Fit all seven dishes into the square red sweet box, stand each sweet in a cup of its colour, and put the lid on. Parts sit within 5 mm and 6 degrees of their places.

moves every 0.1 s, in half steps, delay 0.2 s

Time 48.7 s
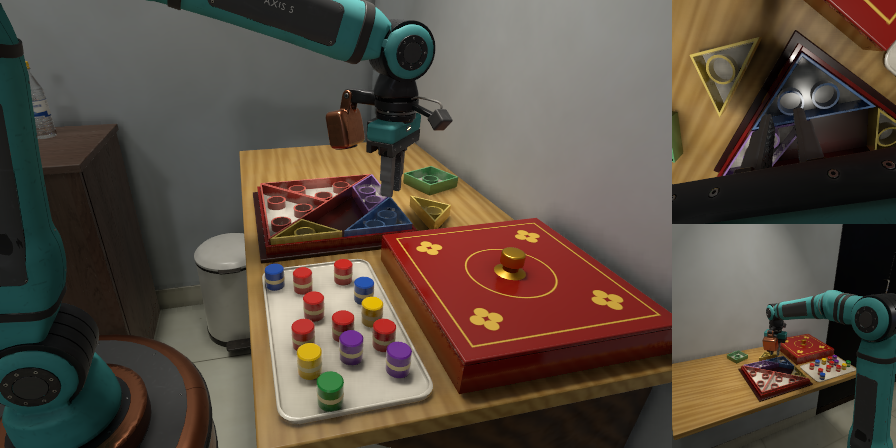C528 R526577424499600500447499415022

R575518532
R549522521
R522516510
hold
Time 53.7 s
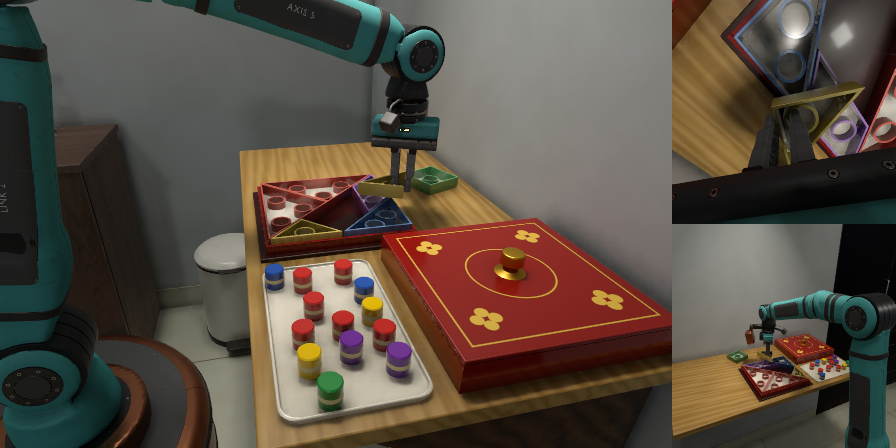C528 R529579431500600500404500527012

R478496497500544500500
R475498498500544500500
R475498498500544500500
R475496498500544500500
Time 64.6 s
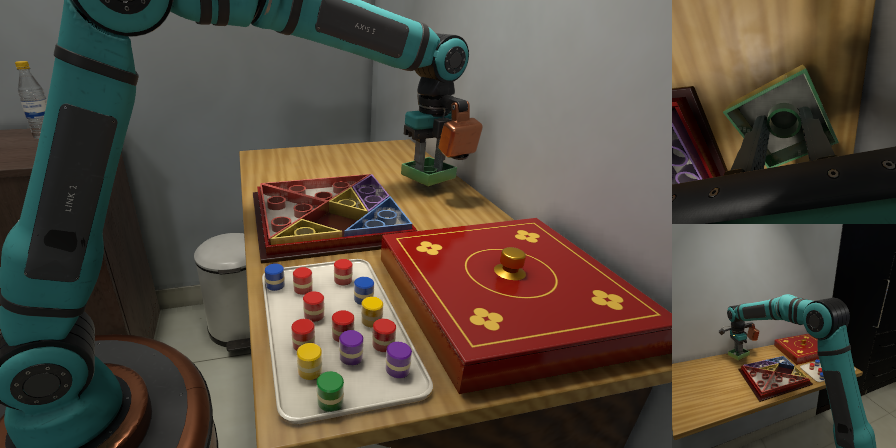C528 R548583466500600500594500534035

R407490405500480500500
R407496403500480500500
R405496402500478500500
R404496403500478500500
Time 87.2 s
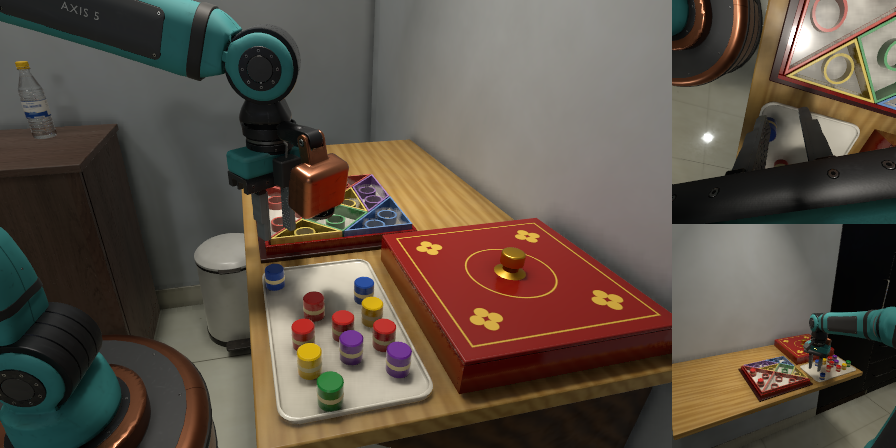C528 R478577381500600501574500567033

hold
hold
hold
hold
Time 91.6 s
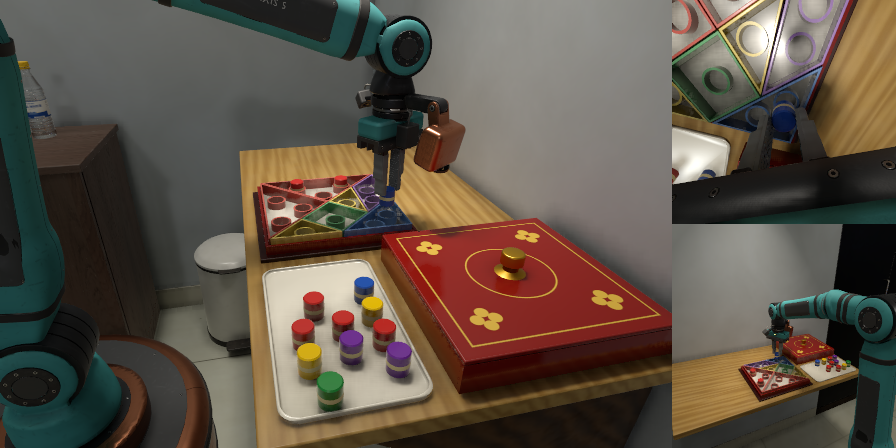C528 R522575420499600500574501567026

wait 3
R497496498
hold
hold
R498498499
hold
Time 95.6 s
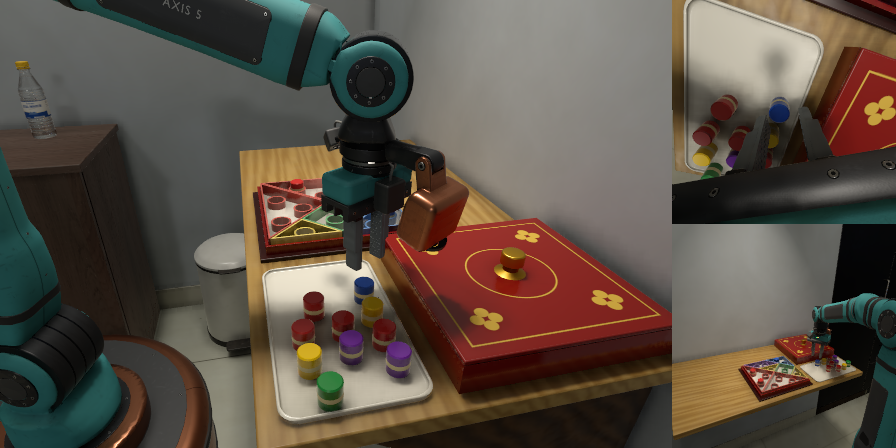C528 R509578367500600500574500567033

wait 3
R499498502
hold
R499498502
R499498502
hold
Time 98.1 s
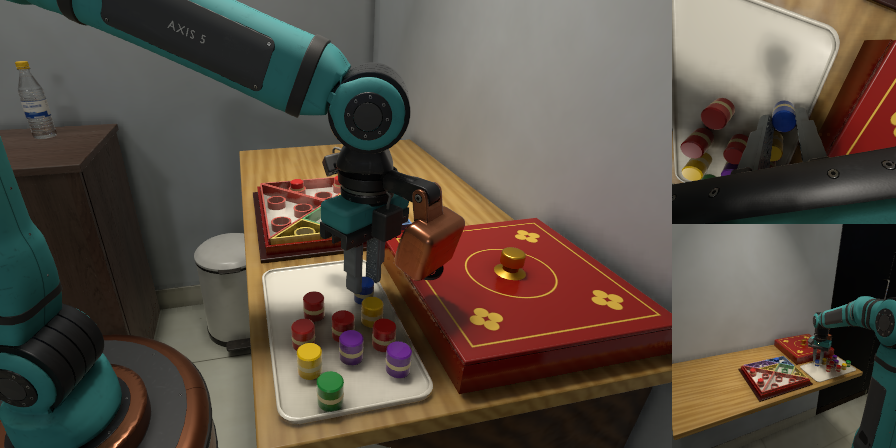C528 R508586366499600500574500567026

R506424562
R512440593
R517464613
R519486624
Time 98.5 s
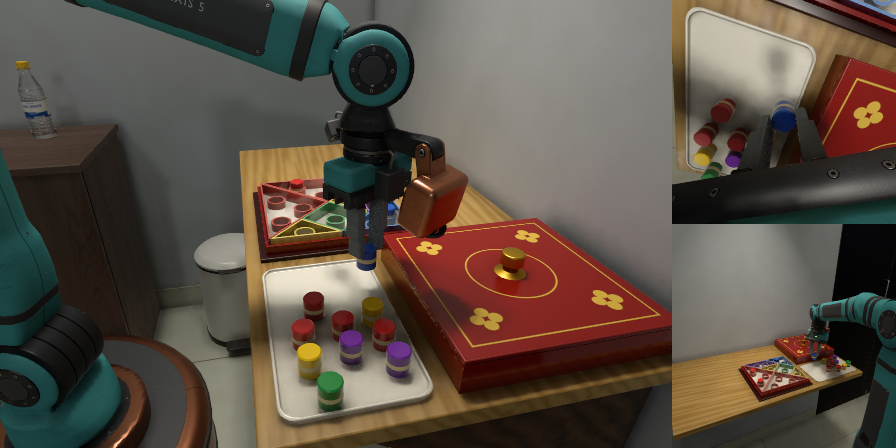C528 R510573376500600500574500567026

R520496627
R518502626
R516506619
R510516592
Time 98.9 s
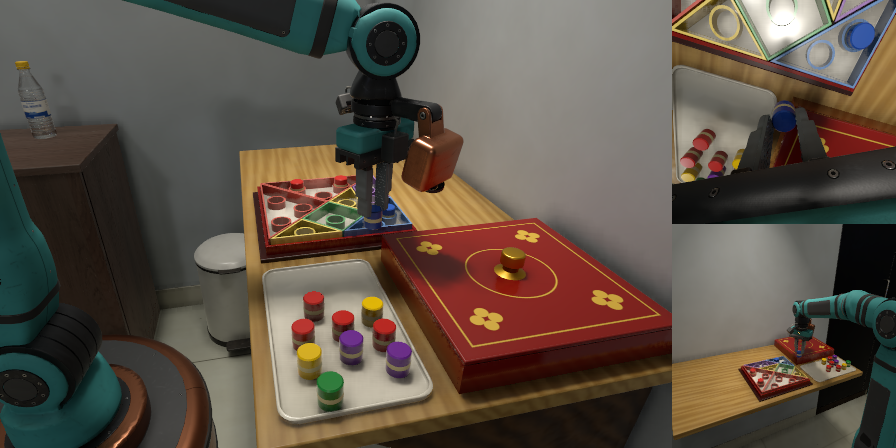C528 R514571398500600499574501567026

R507524561
R503520528
hold
hold
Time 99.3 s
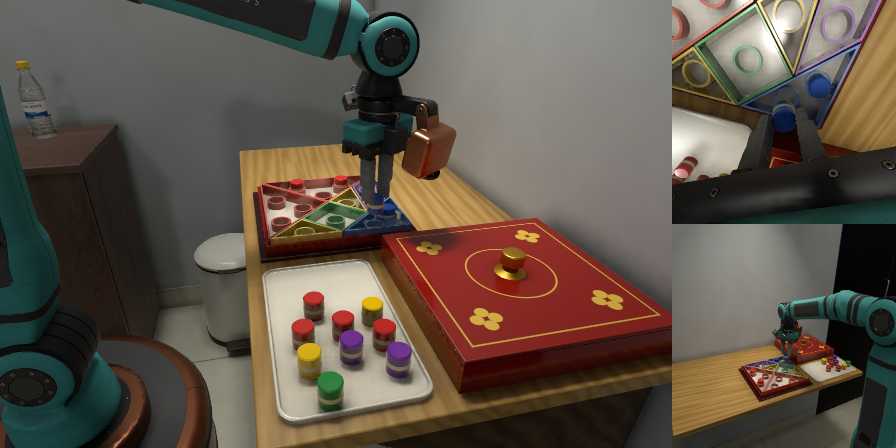C528 R516575410499600499574501567026

hold
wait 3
R499498497
hold
hold
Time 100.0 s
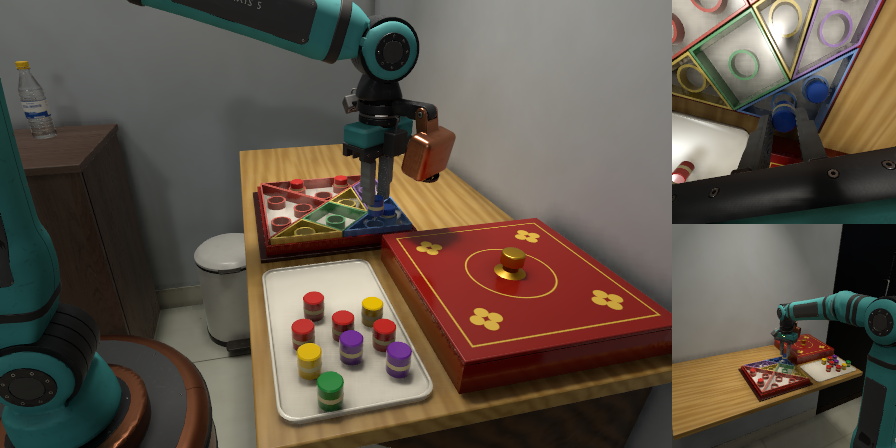C528 R516575411500600500574500567026

hold
R497512501
R497526501
R497534501
R498532499
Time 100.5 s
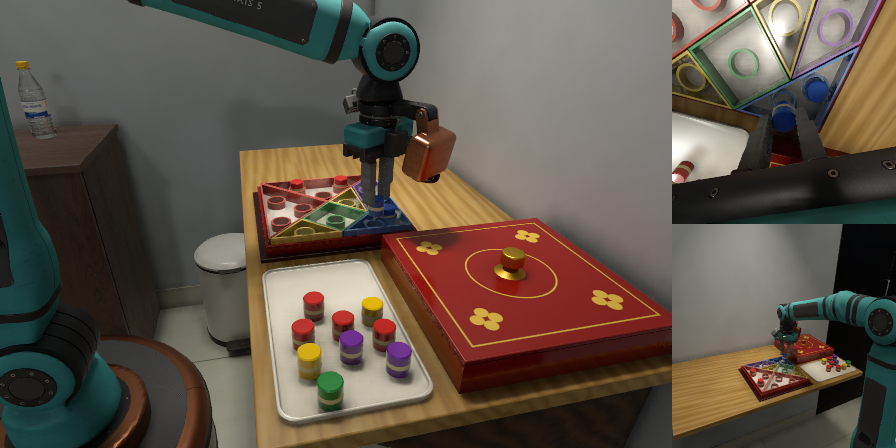C528 R516577411500600500574500567026

R498526499
R498520499
R498512499
R498504499501500498507
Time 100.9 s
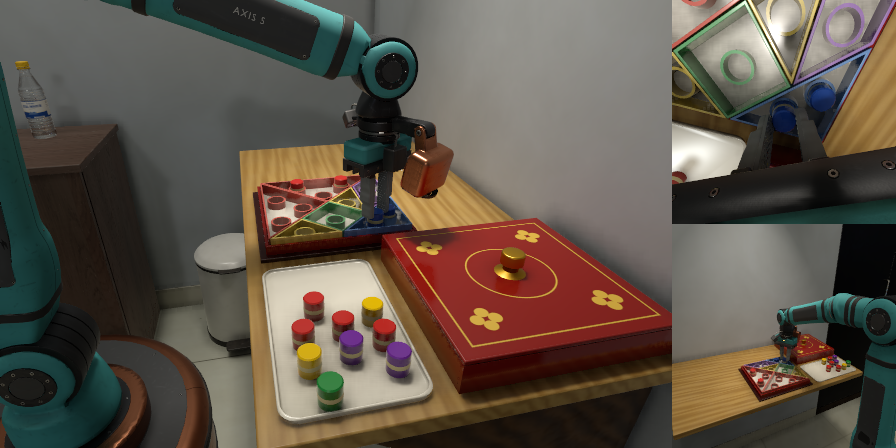C528 R516582411499600500574501567026

hold
R497498501
hold
hold
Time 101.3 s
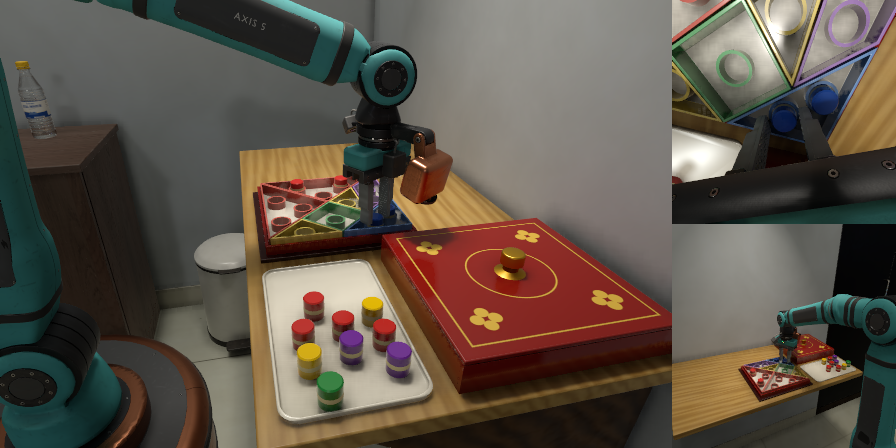C528 R516584411500600500574500567033

hold
R498480496
R497462486
R494458455
R491466421
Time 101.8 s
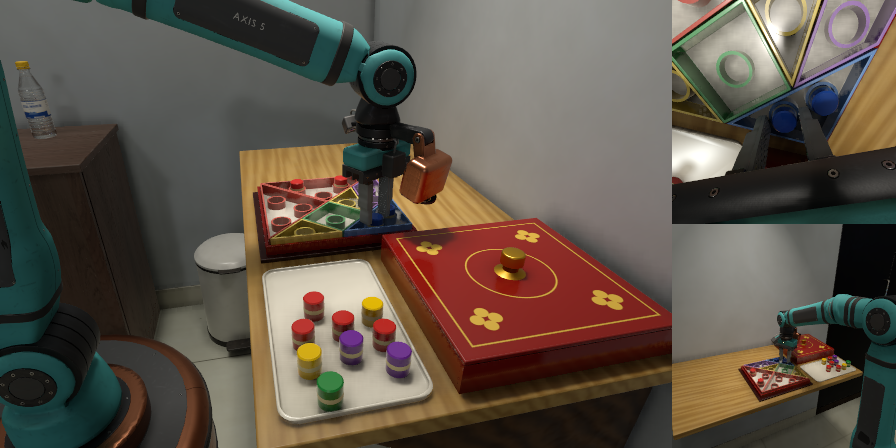C528 R516583411500600500574500567033

R490480394
R488488383
R487496380
R487498380
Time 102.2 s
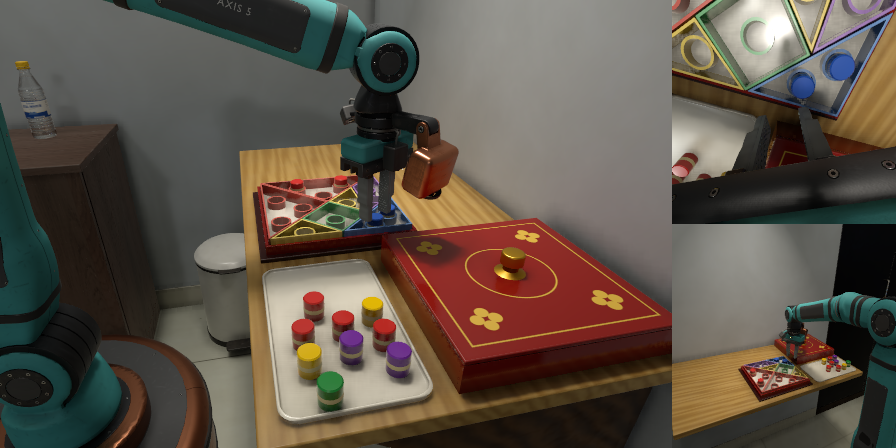C528 R515577399500600501574500567033

R488498378
R488498378
R488500383
R489504391497500501500
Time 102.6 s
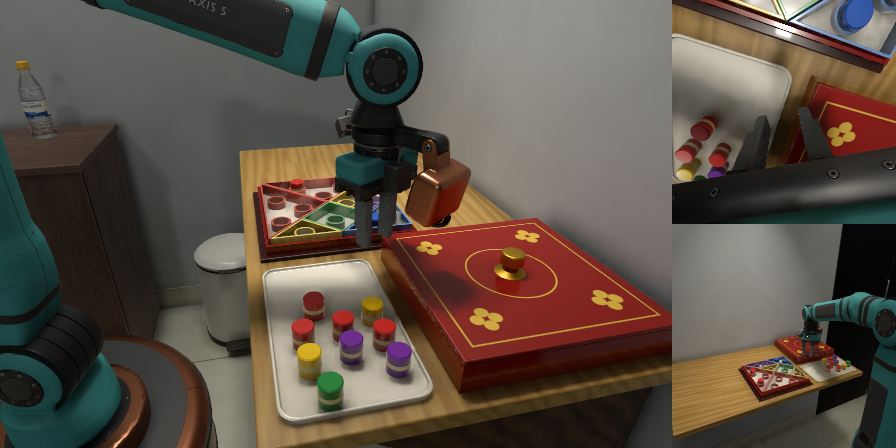C528 R513577378500600501574499567033

R491508414
R494512441
R497508469
R498504489
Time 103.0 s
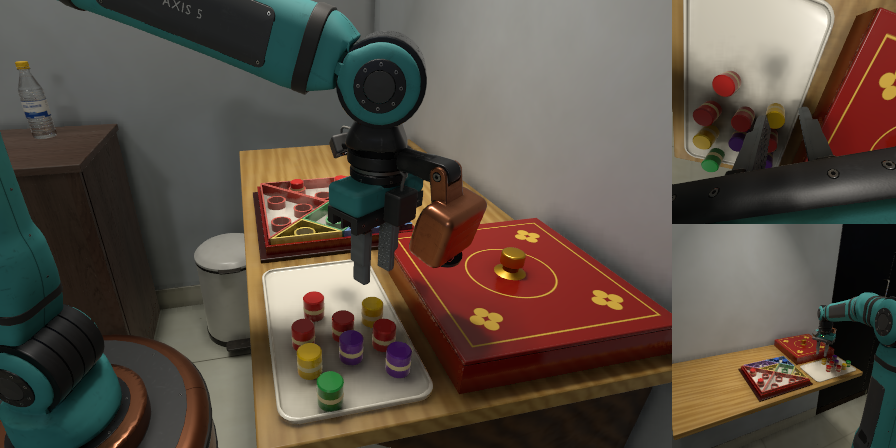C528 R511578358500600501574500567033

hold
R497498501
hold
hold
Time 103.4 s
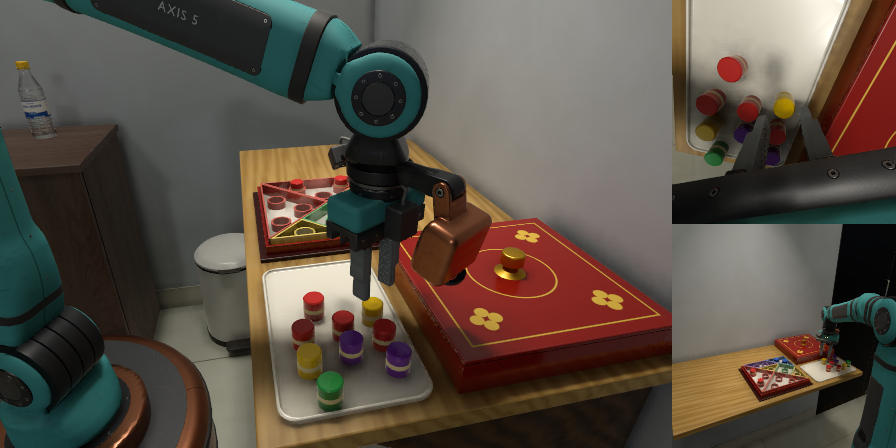C528 R511579354500600500574500567033

hold
hold
R499498502
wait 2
R498512503
R497528505
R497536505
R496532502
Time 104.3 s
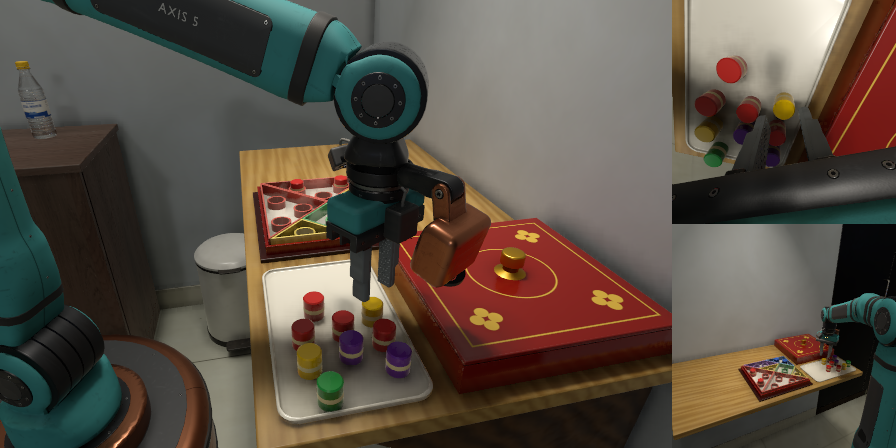C528 R511580355500600500574500567033

R497518501
hold
hold
R499498502500500500490
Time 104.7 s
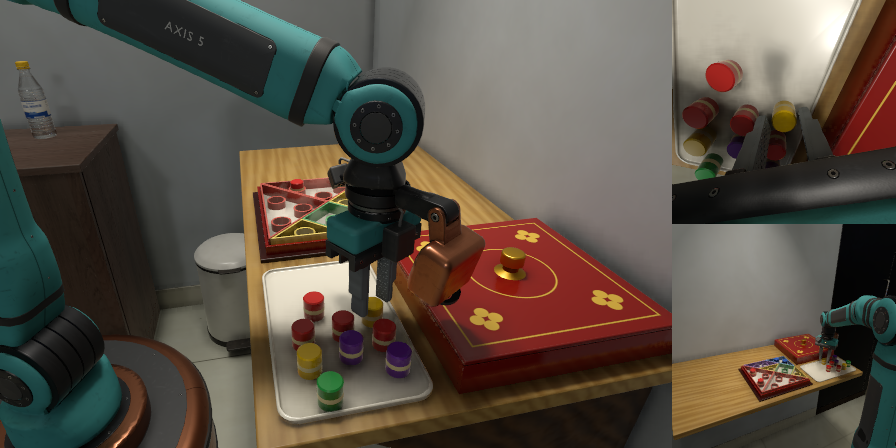C528 R510586355500600500574500567033

hold
hold
hold
hold
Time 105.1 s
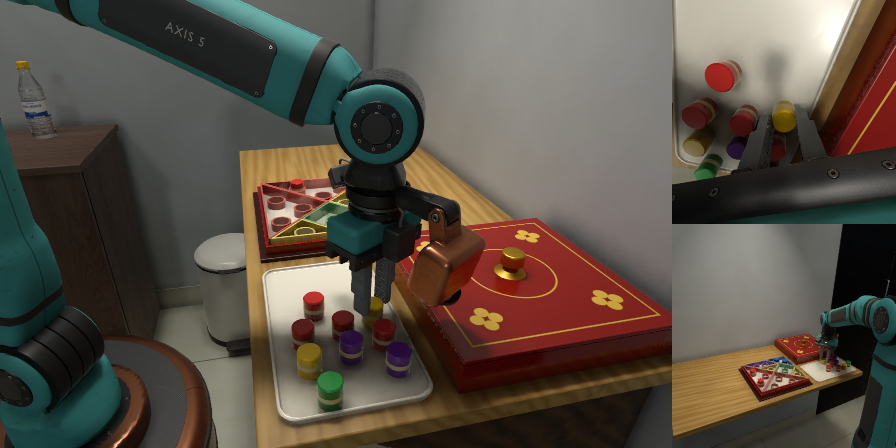C528 R510586355499600500574500567026

hold
R498478503
R497454508
R496430531
R494422559
R491438591
R488462610
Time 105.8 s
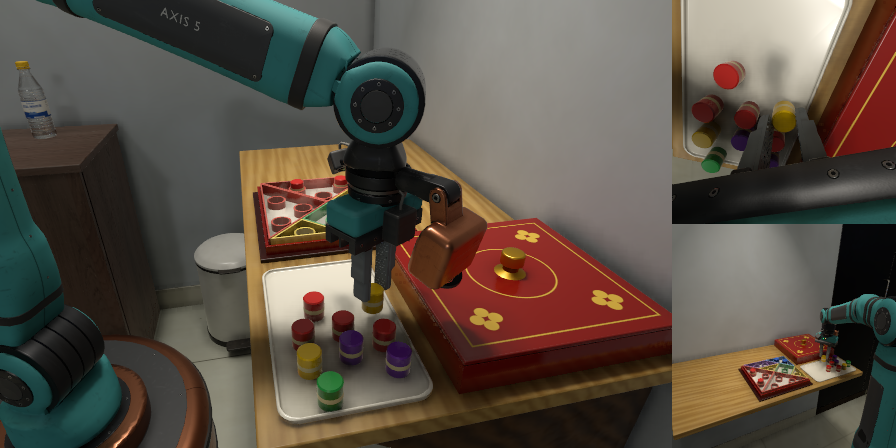C528 R510579357500600500574500567026

R487484622
R488494625
R487498626
R487500626
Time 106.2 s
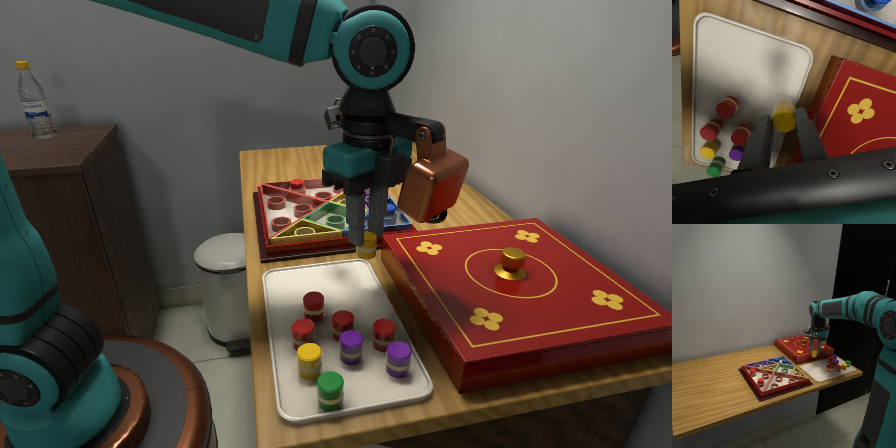C528 R509571377500600499574501567026

R486500628
R487500629
R488498627
R487500626
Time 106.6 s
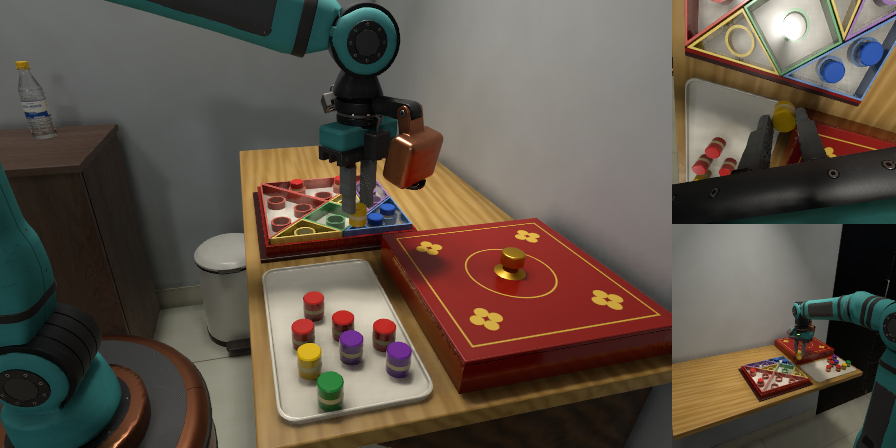C528 R507571400500600499574501567026

R487504622
R487508615
R491516588
R494524559
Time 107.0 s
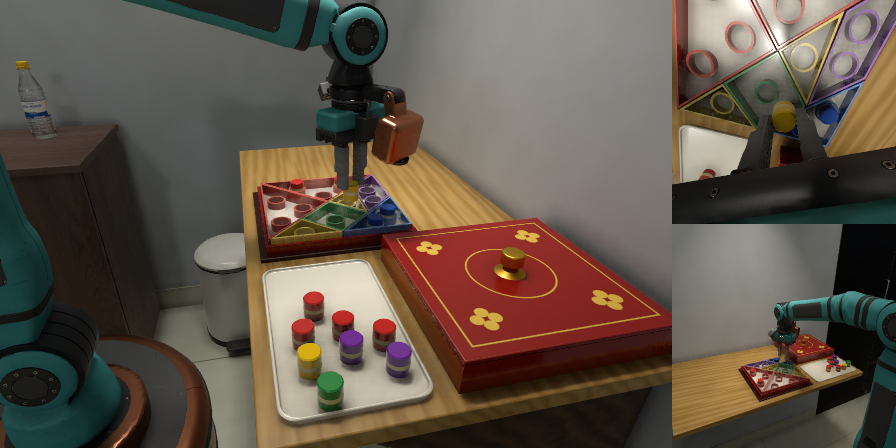C528 R505571420500600499574501567026

R498520528
hold
R499500502
hold
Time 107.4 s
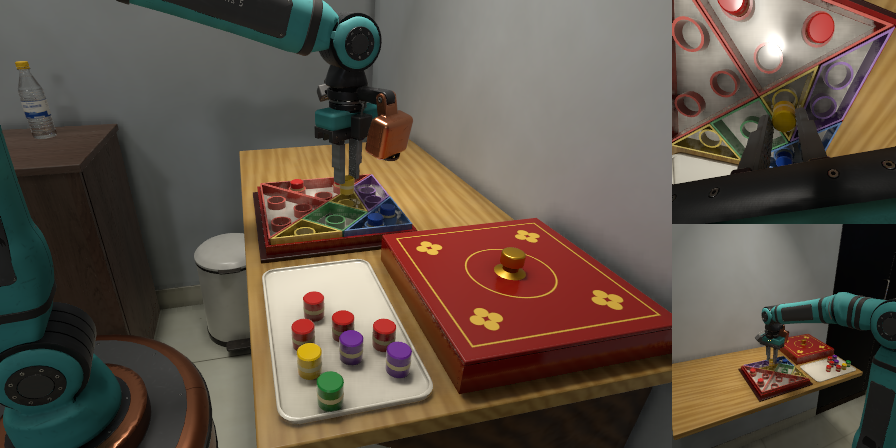C528 R504575432499600500574501567026

hold
R497512498
R497526498
R497534498
R498532499
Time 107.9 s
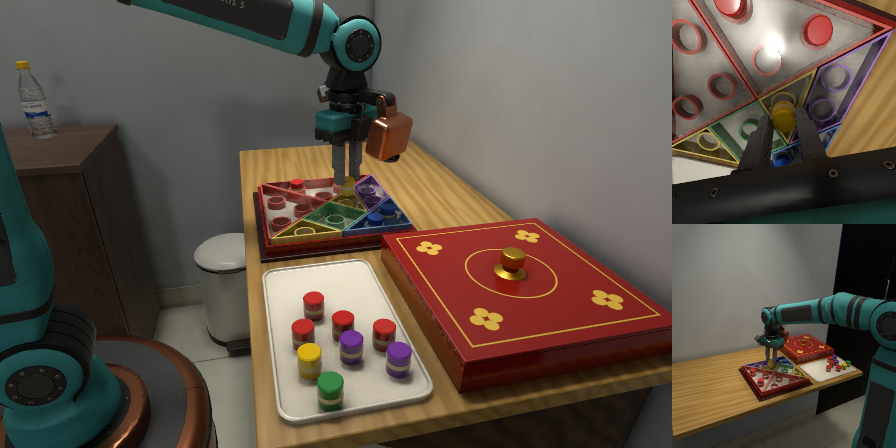C528 R504576433500600500574500567026

R498526499
R498520499
R498512499
R498504499501500498510
